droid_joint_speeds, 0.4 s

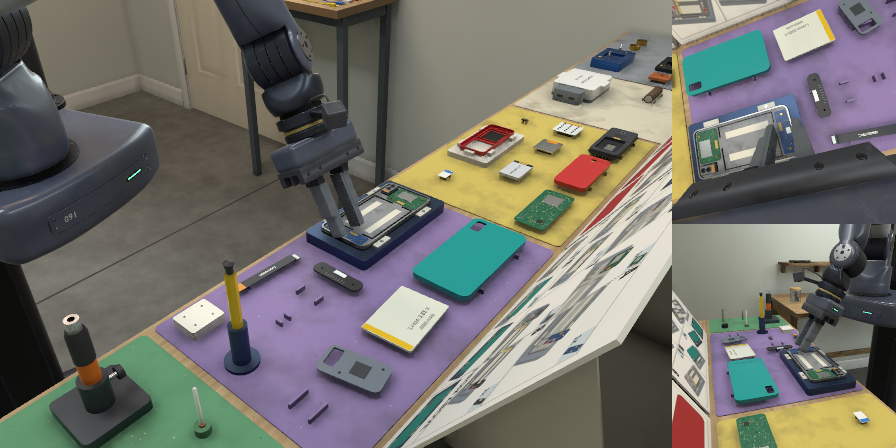R joints -26 46 109 -80 20 -59, 481 123 40, 46 -15 -88, -33 -95 0, 23. Torso joints 545. Base. Camera 713 -456 449, -33 77 -55, 92 38 -1

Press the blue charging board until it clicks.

[0.00, -0.02, 0.01, 0.05, 0.00, -0.05, 0.79, 0.000, 0.000, 0.000, 0.000]
